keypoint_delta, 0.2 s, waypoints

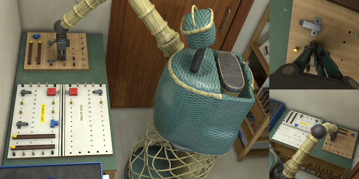R -264 1430 1584, 0 100 0, -15 0 99, 11. Base. Camera 1472, 10 72 69, 99 -14 0

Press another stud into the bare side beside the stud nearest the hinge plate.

R501481500497500511501500489 B500500500
